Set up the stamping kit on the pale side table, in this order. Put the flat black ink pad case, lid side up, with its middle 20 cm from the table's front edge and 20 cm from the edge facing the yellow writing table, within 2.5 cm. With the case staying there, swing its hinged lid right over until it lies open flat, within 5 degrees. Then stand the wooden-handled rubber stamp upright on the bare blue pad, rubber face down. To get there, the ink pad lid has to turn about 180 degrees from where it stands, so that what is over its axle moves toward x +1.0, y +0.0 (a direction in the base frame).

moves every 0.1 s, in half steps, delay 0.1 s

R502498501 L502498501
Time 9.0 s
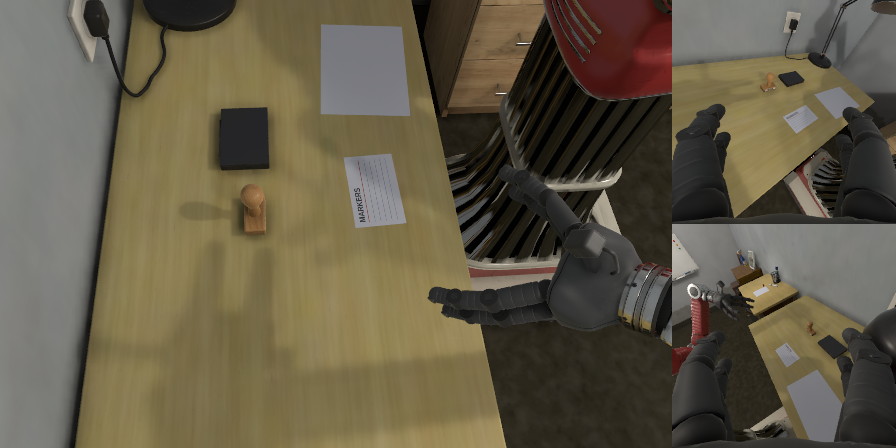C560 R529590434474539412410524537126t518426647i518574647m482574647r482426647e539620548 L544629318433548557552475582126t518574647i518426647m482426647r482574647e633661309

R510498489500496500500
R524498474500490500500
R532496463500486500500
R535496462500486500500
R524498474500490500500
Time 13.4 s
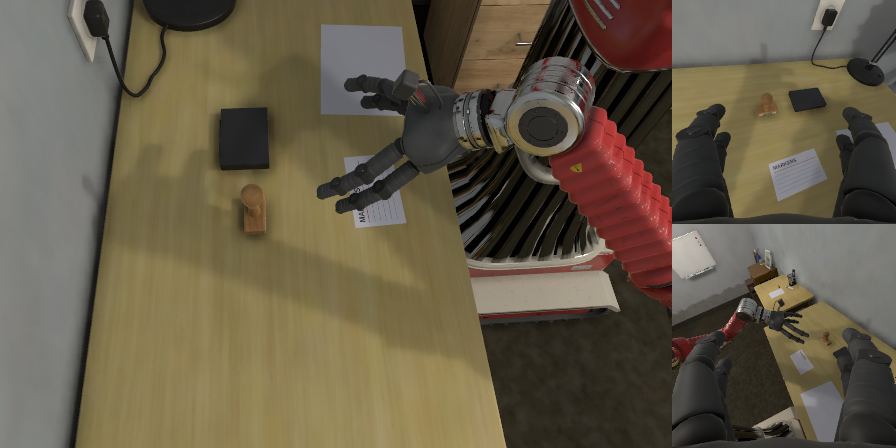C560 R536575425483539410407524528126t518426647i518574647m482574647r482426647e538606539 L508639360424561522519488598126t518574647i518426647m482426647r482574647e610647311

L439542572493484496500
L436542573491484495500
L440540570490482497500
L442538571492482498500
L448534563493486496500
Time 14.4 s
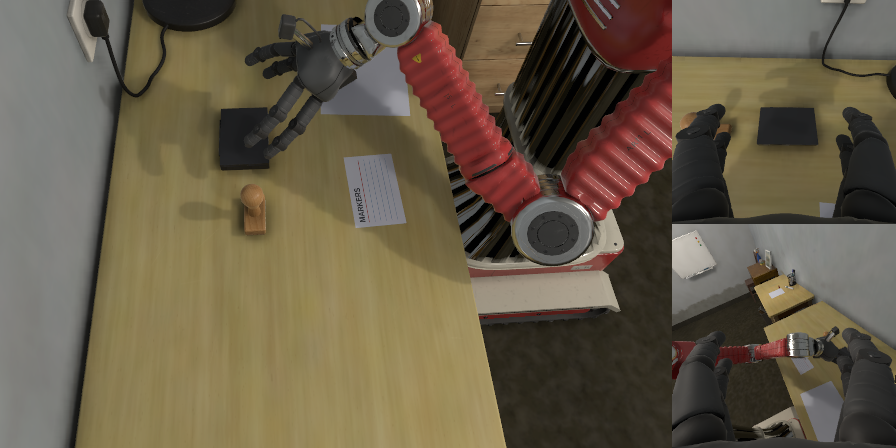C560 R536575425483539410407524528126t518426647i518574647m482574647r482426647e538606539 L481659391426566494493501600126t518574647i518426647m482426647r482574647e578659346

hold
hold
hold
hold
L501496498
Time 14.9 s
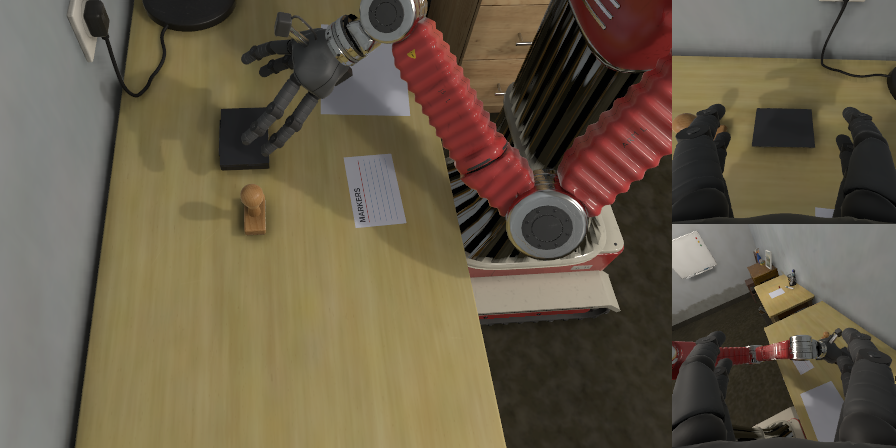C560 R536575425483539410407524528126t518426647i518574647m482574647r482426647e538606539 L481659391425566494493501600126t518574647i518426647m482426647r482574647e578659346

L501494498
hold
hold
hold
L491510500
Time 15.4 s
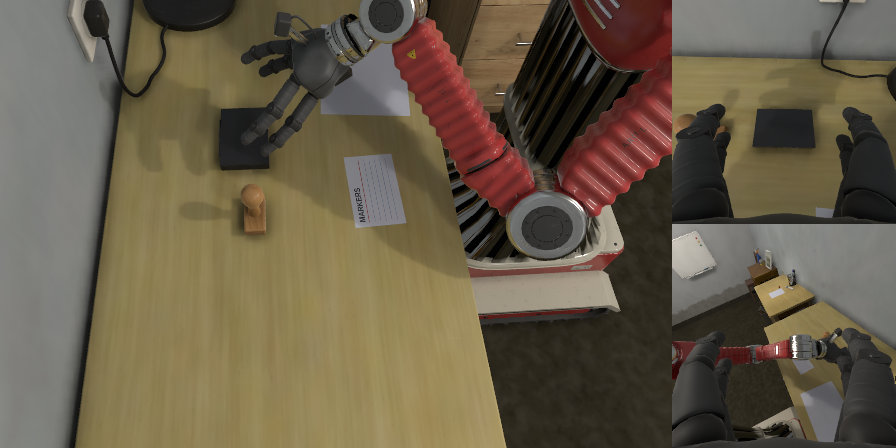C560 R536575425483539410407524528126t518426647i518574647m482574647r482426647e538606539 L481658391425566494493501600126t518574647i518426647m482426647r482574647e578659346

L479524498
L468540497
L465548498
L472550497e504506504
L481546497e506504501
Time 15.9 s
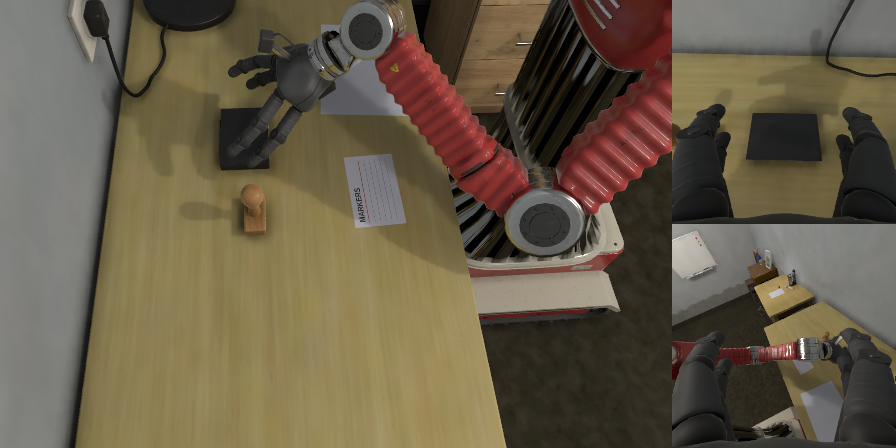C560 R536575425483539410407524528126t518426647i518574647m482574647r482426647e538606539 L473668390426567494493501600126t518574647i518426647m482426647r482574647e578660348

L489536499e506504501
L496524500
L500510500
hold
hold
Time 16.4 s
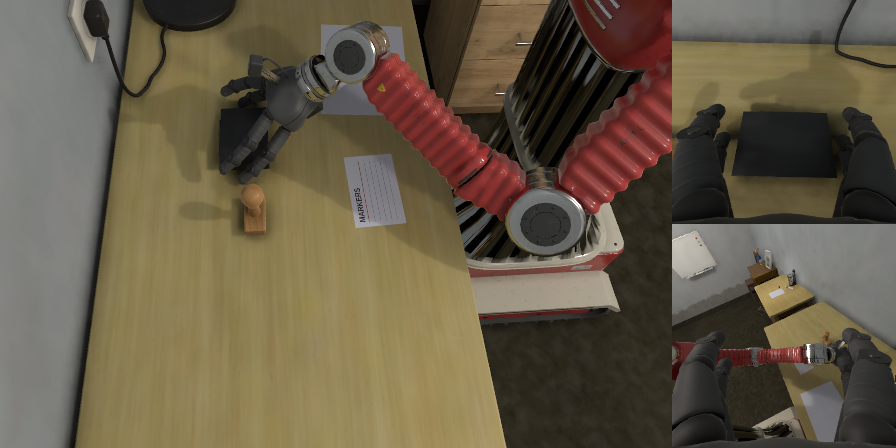C560 R536575425483539410407524528126t518426647i518574647m482574647r482426647e538606539 L471676390425566494493501600126t518574647i518426647m482426647r482574647e579661348

L504492502t500498500i500502500m500502500r500498500
L505490503t500495500i500505500m500505500r500495500
L504490504t500492500i500508500m500508500r500492500
Lt500490500i500510500m500510500r500490500
L502496501t500490500i500511500m500511500r500490500
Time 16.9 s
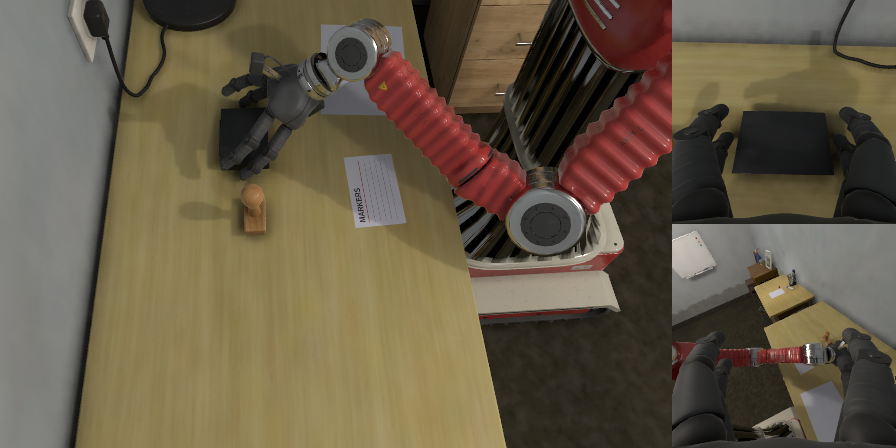C560 R536575425483539410407524528126t518426647i518574647m482574647r482426647e538606539 L472675391425566494493501600118t518567647i518433647m482433647r482567647e579661348

Lt500498501i500502501m500502501r500499501
Lt500499501i500506501m500507501r500493501
Lt500495501i500512502m500514502r500486502
Lt500490502i500518502m500519502r500480502
Lt500491501i500514501
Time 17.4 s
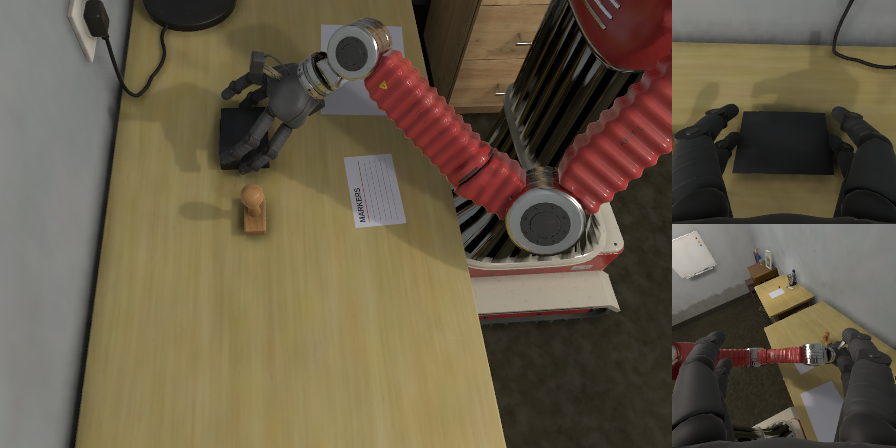C560 R536575425483539410407524528126t518426647i518574647m482574647r482426647e538606539 L472675391425566494493501600096t518558648i518446648m482439647r482561647e579661348

hold
hold
hold
Lt500509498i500485498m500502499r500497499
Lt500507498m500503499
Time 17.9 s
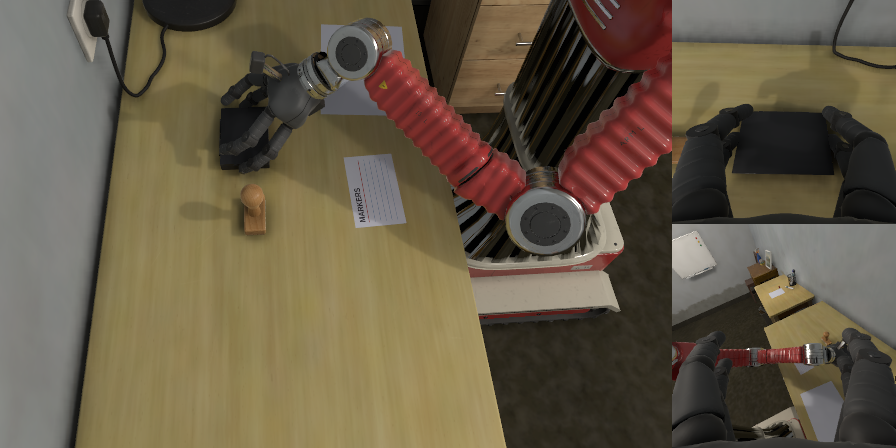C560 R536575425483539410407524528126t518426647i518574647m482574647r482426647e538606539 L472675391425566494493501600079t518552649i518457649m482440647r482561647e579661348

L502494501t500505498r500496499
L502482501m500505500
L502468501i500498499m500506500r500494500
L500460500
L502460501m500507501r500493501
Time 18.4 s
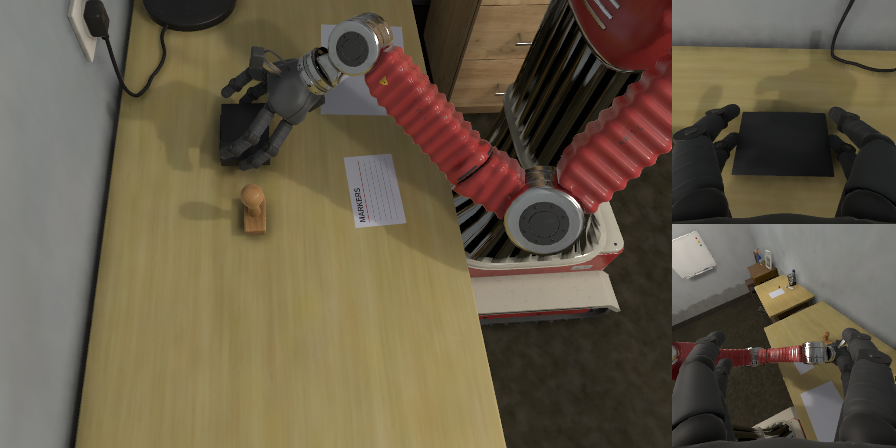C560 R536575425483539410407524528126t518426647i518574647m482574647r482426647e538606539 L472671391425566494493501600100t518558647i518442647m482439646r482561646e577660348

L502474501
Lm500508501r500492501
L501496498m500509501
Lm500509502r500491502
Lm500510502r500490502
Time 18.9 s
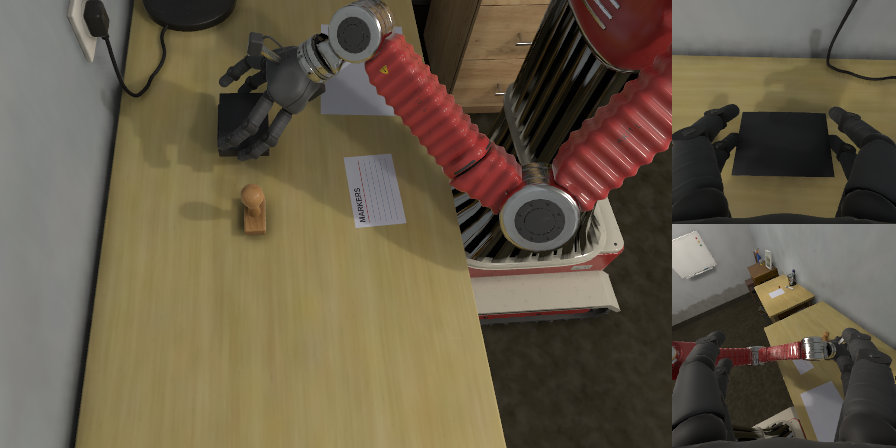C560 R536575425483539410407524528126t518426647i518574647m482574647r482426647e538606539 L472666390425566494493501600100t518558647i518442647m482439646r482561646e576660348

hold
L518496500m500511502r500489502e509502491
L544496497e525508481
L572496491m500512502r500488502e544516471
L590494482e559516463
L590494465m500513502r500487502e568510449
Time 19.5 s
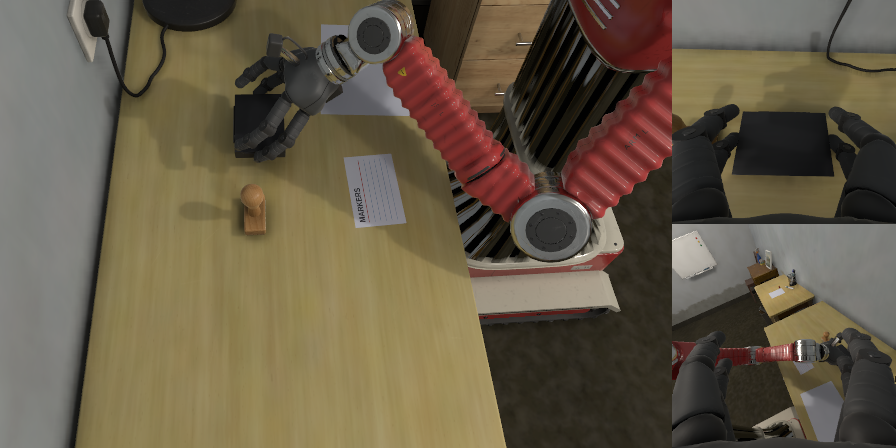C560 R536575425483539410407524528126t518426647i518574647m482574647r482426647e538606539 L482666389425566495493500600100t518558647i518442647m482439646r482561646e585662342

L579494437500498500500e574498434
L559496413m500514502r500486502e572486424
L537496400e567472420
L522496395m500515501r500485501e563462420
L517496392e561454423
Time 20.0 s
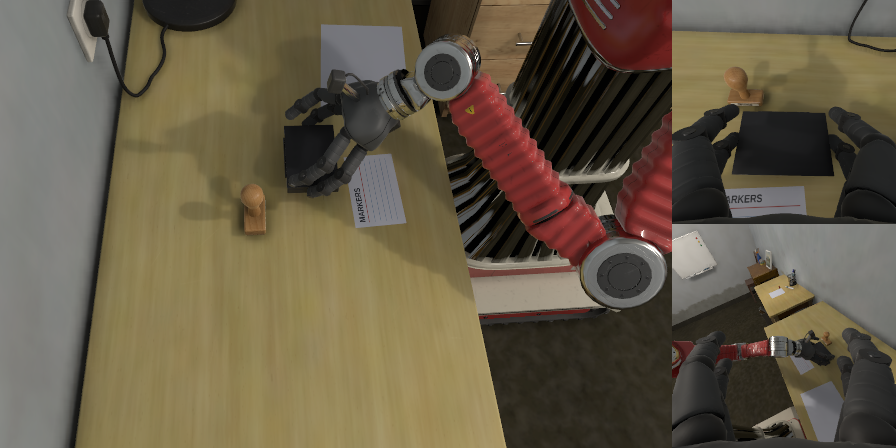C560 R536575425483539409407524528126t518426647i518574647m482574647r482426647e538606539 L498666369425566494492500600100t518558647i518442647m482440646r482561646e603657323

L516496389r500484501e563450429
L515496391m500516501e562446435
L514496393r500483501e559442440
L515496391m500517501e557436444
L516500398e552440455
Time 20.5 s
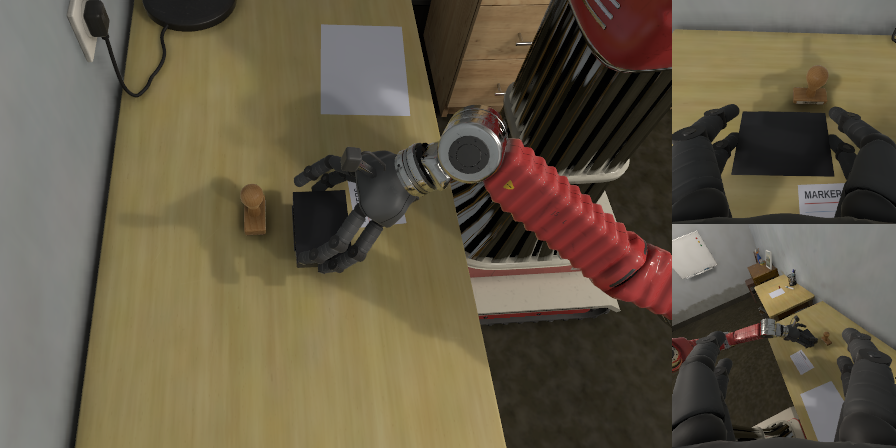C560 R536575425483539409407524528126t518426647i518574647m482574647r482426647e538606539 L502666340425566494492500600100t518558647i518442647m482439646r482560646e619642306

L515506404m500518502r500482502e548446464
L513518421e539460477
L512528441m500519502e530478488
L510530462r500481502e519494498
L507526481m500520502e512506504
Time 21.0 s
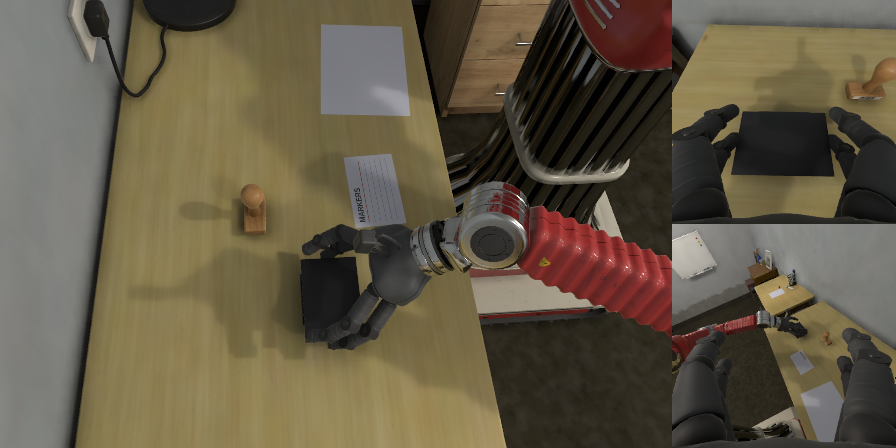C560 R536575425483539410407524528126t518426647i518574647m482574647r482426647e538606539 L505671319425566494492500600100t518558647i518442647m482440646r482560646e629633300

L504518493r500480502e504508504
Lm500521501
Lr500479501
hold
Lm500521501r500478501
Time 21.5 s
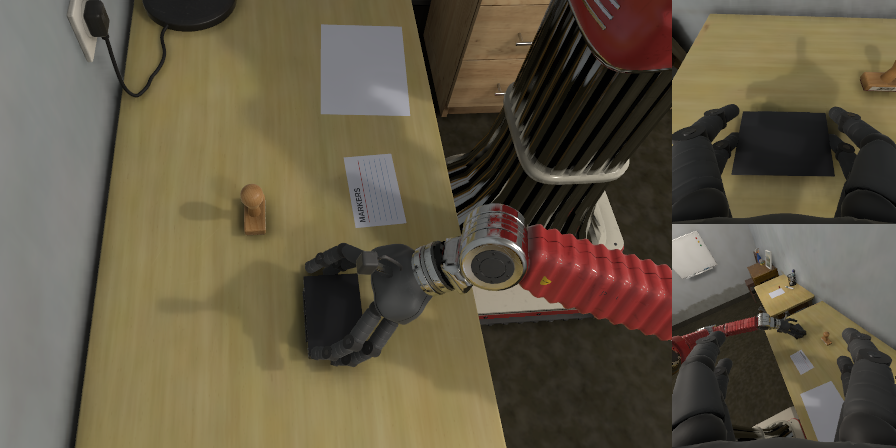C560 R536575425483539410407524528126t518426647i518574647m482574647r482426647e538606539 L506674317425566494492500600100t518558647i518442647m482440646r482560646e629634300

Lm500522501
Lt500503500i500498500m500520502r500480502
Lt500506500i500494500m500516503r500484503
Lt500509500i500491500m500511504r500488504
Lt500508500i500489500m500506505r500493505
Lt500507500i500492500m500503505r500496505
Lt500505500m500501503r500499503
Lm500500502r500500502
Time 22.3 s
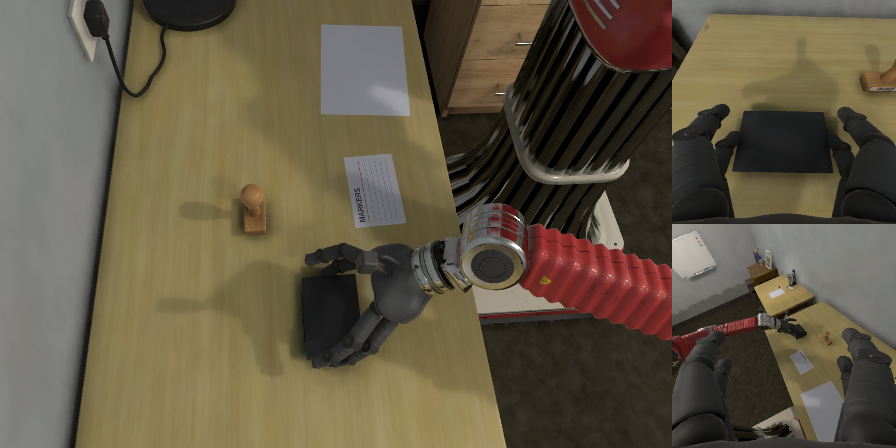C560 R536575425483539410407524528126t518426647i518574647m482574647r482426647e538606539 L506674317425566494492500600125t518570647i518429647m482438650r482561650e629634300

Lm500498500r500502500
Lm500497499r500504499
Lm500495498r500506498
Lm500493496r500508496
Lm500494497
Lm500495498
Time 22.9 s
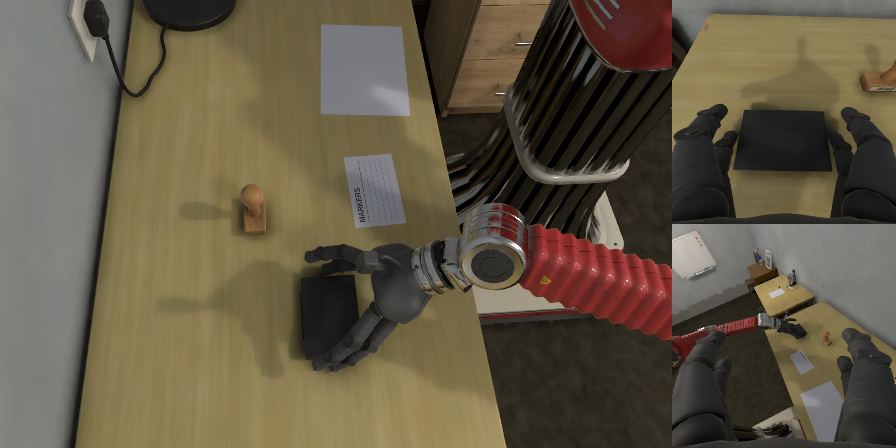C560 R536575425483539410407524528126t518426647i518574647m482574647r482426647e538606539 L506674317425566494492500600126t518572647i518428647m482432648r482569649e629634300

Lm500497499
Lr500501499
L503498499
L515496501r500501500
L528494503
L532494503
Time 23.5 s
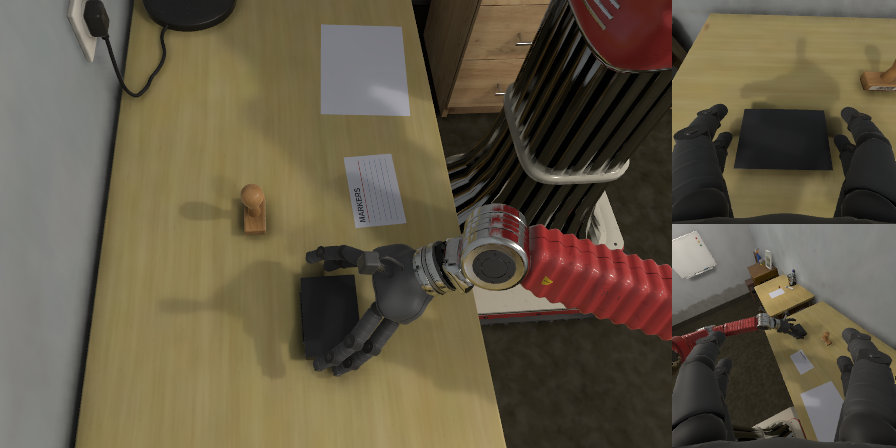C560 R536575425483539410407524528126t518426647i518574647m482574647r482426647e538606539 L508674317425566494492500600126t518572647i518428647m482428647r482572647e632633300

L526494502
L515496501
hold
hold
L500498500
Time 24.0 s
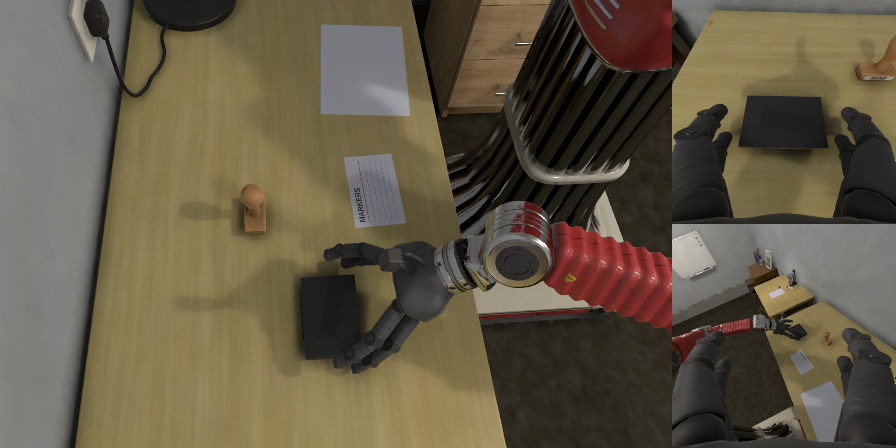C560 R536575425483539410407524528126t518426647i518574647m482574647r482426647e538606539 L512674317425566494492500600126t518572647i518428647m482428647r482572647e635632300

Lt500498500i500502500m500501500r500499500
L500498500t500494500i500505500m500505500r500495500
L500500500t500491500i500508500m500508500r500492500
Lt500490500i500510500m500510500r500490500
Lt500495500i500504500m500503500r500496500
Lt500501500i500504500m500503500r500496500
Lt500501500m500499500r500497500
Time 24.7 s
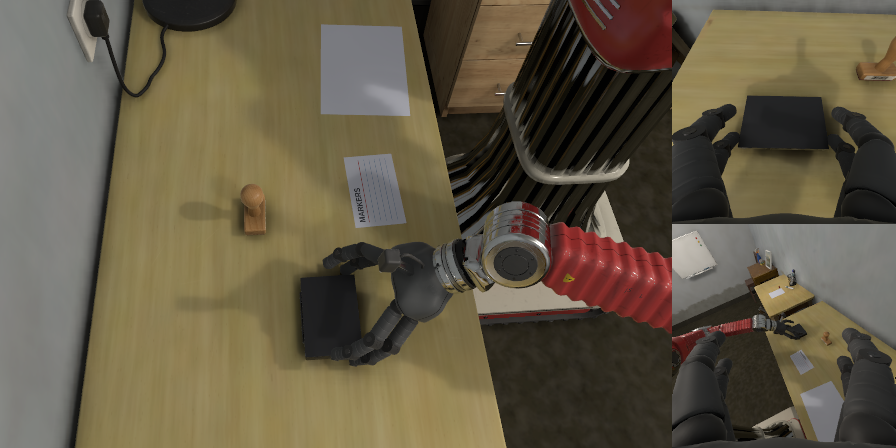C560 R536575425483539410407524528126t518426647i518574647m482574647r482426647e538606539 L512674317425566494492500600107t518562647i518439647m482437647r482562647e635632300

Lt500499500m500499500
Lt500501500m500501500r500499500
Lt500497501i500506501m500508501r500494501
Lt500493502i500512502m500514502r500488502
Lt500491501i500514501m500515502r500485502
Lm500515502
hold
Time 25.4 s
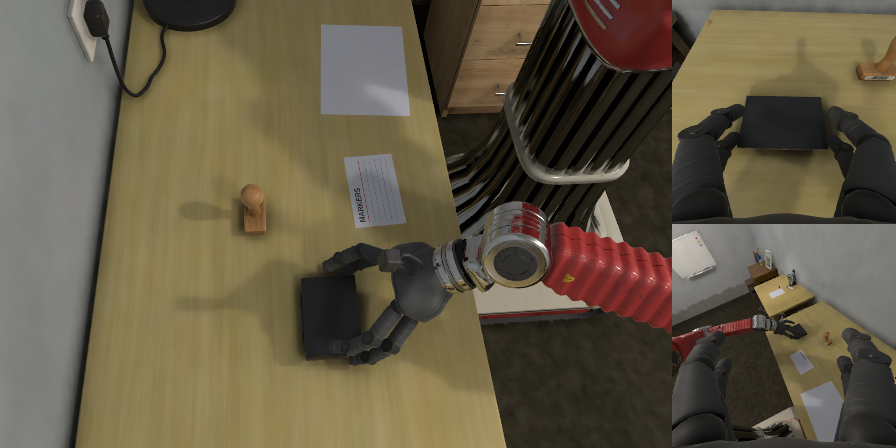C560 R536575425483539410407524528126t518426647i518574647m482574647r482426647e538606539 L512674317425566494492500600086t518554648i518452648m482438647r482560647e635632300

Lt500506498i500487498m500502499r500500499
Lm500503499
hold
L500492500m500504500r500498500
L498484499499500497500i500498500r500497500
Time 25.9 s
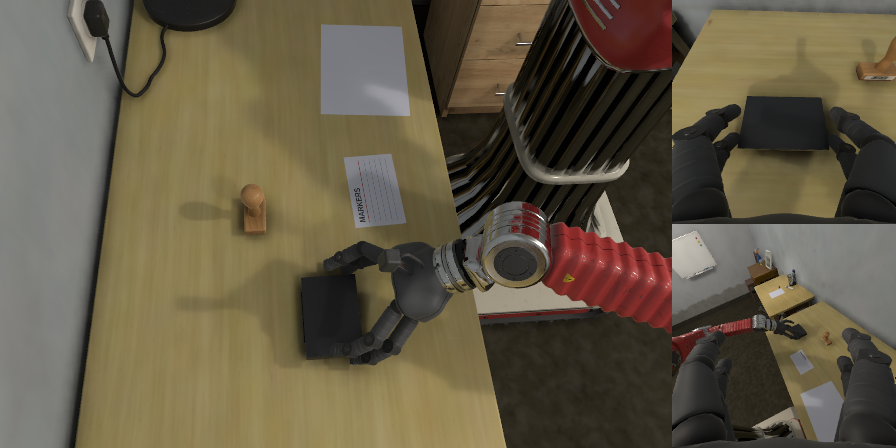C560 R536575425483539410407524528126t518426647i518574647m482574647r482426647e538606539 L512674317425566494492500600101t518559646i518442646m482439646r482562646e635632300

L496476500501500494500r500496500
L491470500503500490500m500504501r500495501e473468482
L487466500501500489500e465464480
L481462497499498488500m500505501
L479466498502500487500r500494501
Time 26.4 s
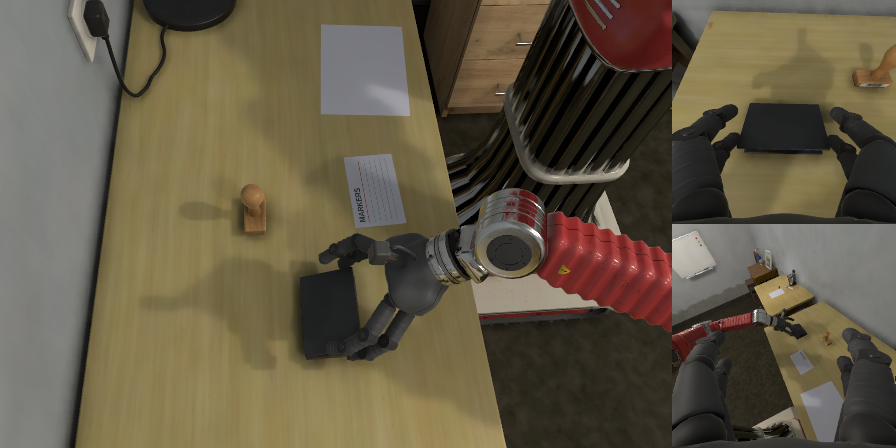C560 R536575425483539410407524528126t518426647i518574647m482574647r482426647e538606539 L509667317430572494492501600103t518559646i518440646m482439646r482562646e627625296

L477470497501500489500m500506501r500494502
L487480498501500494500
Lr500493502
hold
Lm500507502r500492501
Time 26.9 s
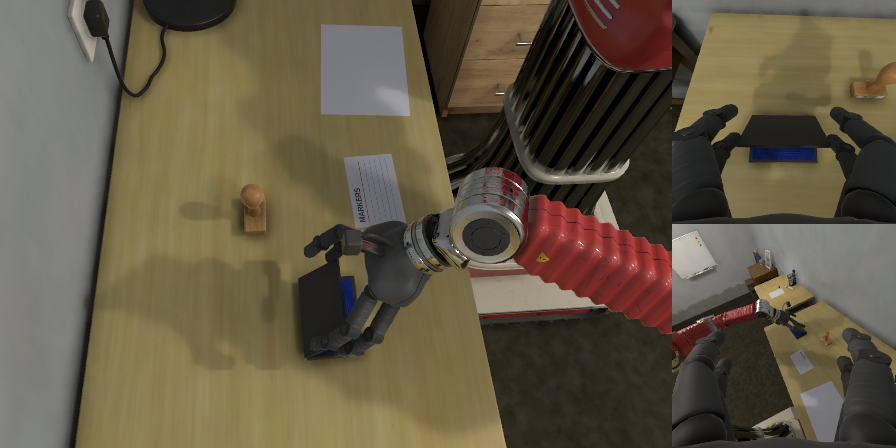C560 R536575425483539410407524528126t518426647i518574647m482574647r482426647e538606539 L506663317435576494492500600103t518559646i518440646m482439646r482561647e622623295

Lt500502500i500498500m500505502r500495501
Lt500506500i500495500m500501502r500499501
Lt500509500i500491500m500496502r500504502
Lt500508500i500492500m500494501r500506501
L500498500m500494500r500507500
Li500498500m500496499
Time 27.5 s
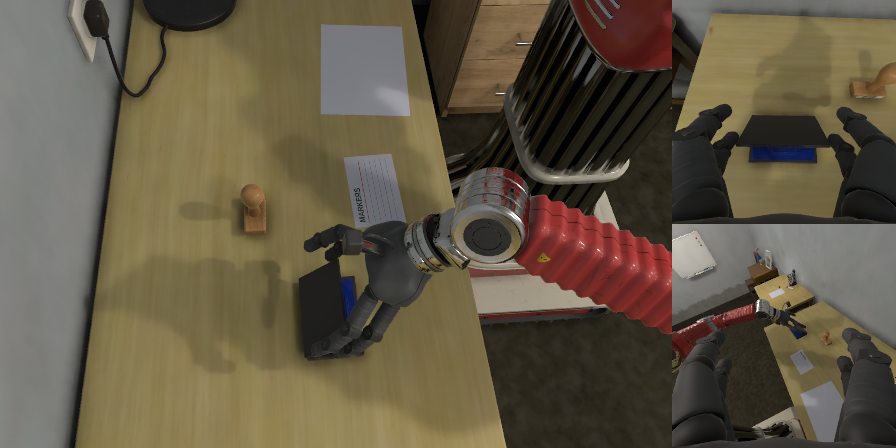C560 R536575425483539410407524528126t518426647i518574647m482574647r482426647e538606539 L506663317435576494492500600122t518569646i518431646m482433648r482566648e622623295

Lr500503499
Lm500498499
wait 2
L504500500
L513512502
L521520502
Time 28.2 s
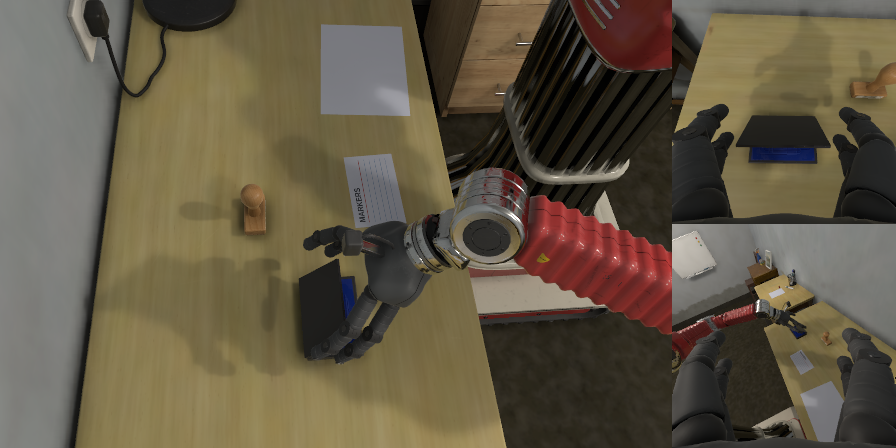C560 R536575425483539410407524528126t518426647i518574647m482574647r482426647e538606539 L506664317435576494492500600124t518570646i518430646m482430647r482570647e623623295

L517516502
hold
L502498501
hold
Lt500497500i500502500m500502500r500499500
Lt500494500i500506500m500505500r500495500
L500496500t500491500i500509500m500508500r500492500
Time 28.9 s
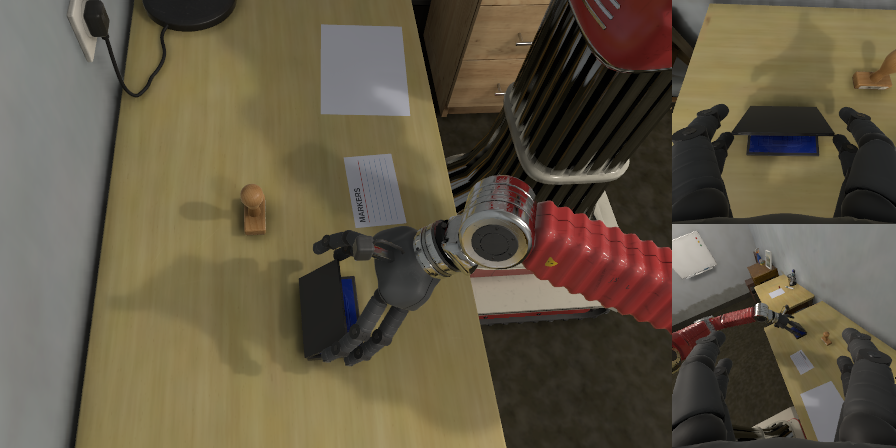C560 R536575425483539410407524528126t518426647i518574647m482574647r482426647e538606539 L509666317435576494492500600121t518568646i518431647m482431647r482569647e625623295

L498496499t500490500i500510500m500510500r500490500
L498494499t500492500i500510500m500510500r500490500
Lt500494500i500511500m500511500r500489500
L500496500t500495500i500511500m500511500r500489500
L500494500t500495500i500512500m500511500r500489500
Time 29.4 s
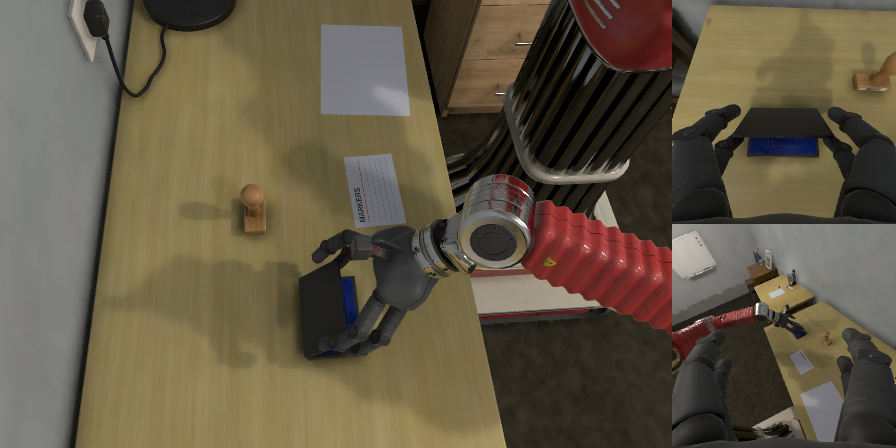C560 R536575425483539410407524528126t518426647i518574647m482574647r482426647e538606539 L508666317435576494492500600092t518555647i518447647m482446647r482554647e624623295

L497492501t500494500i500512500m500511500r500489500
L494488499t500493500i500505500m500511500r500489500
L487484498499500502500t500492500i500505500m500505500r500496500
L476476499t500491500i500504500m500504500r500496500
L463472497500500504500t500501500i500501500m500501500r500499500
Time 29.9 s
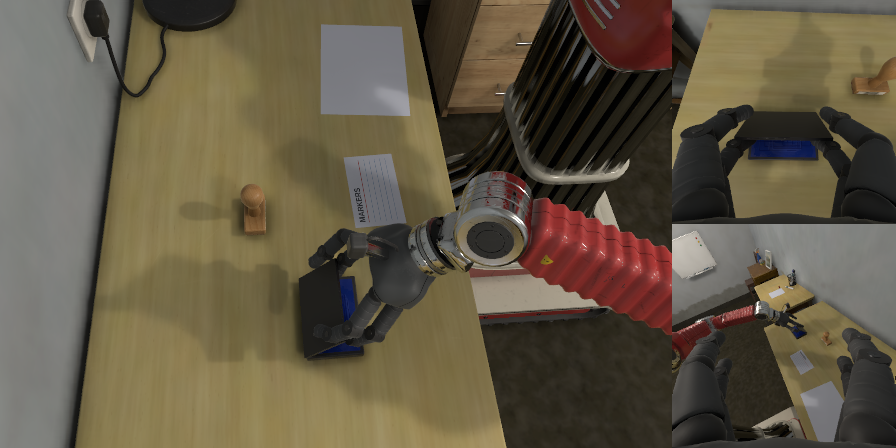C560 R536575425483539410407524528126t518426647i518574647m482574647r482426647e538606539 L506663317435576494492501600070t518545646i518459647m482460647r482541647e621624296

L453474496499500506500t500495500i500513499m500514498r500486498
L446482495499500506500t500485498i500526494m500526494r500474494
L443494494500500509500t500475495i500536489m500535489r500465489
L443506494499500511500t500500501i500491501m500490501r500510501
L446520495499500511500t500509502m500479505r500521505
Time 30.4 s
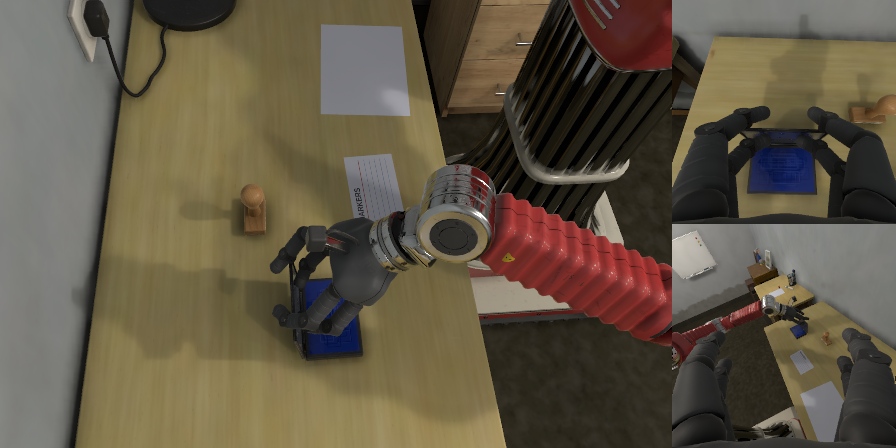C560 R536575425483539410407524528126t518426647i518574647m482574647r482426647e538606539 L491660316430572494492500600021t518525644i518488640m482488640r482512640e610632301

L453530496499500511500
L463538497499500511500e485528521
L474538498499500511500e494522517
L486530497t500501500
L494526499500500504500m500499500
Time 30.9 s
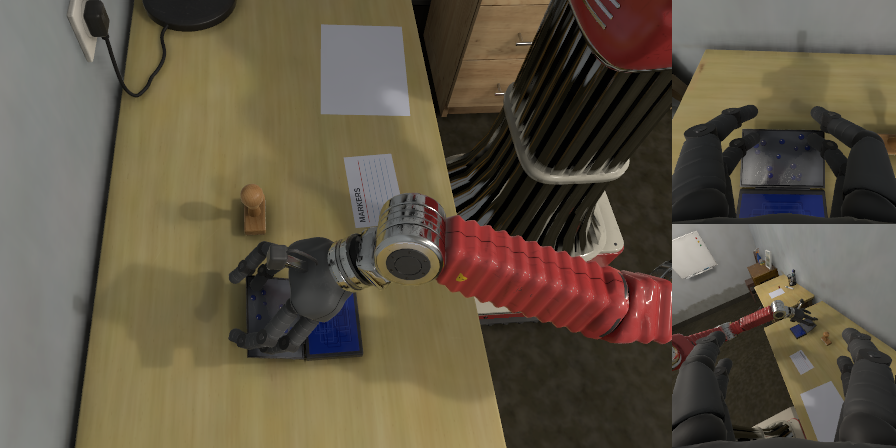C560 R536575425483539410407524528126t518426647i518574647m482574647r482426647e538606539 L481669315424565494492500600059t518537647i518462646m482463647r482537647e606639306

L497518501498500504500
L500510500498500504500
L501502498
hold
hold
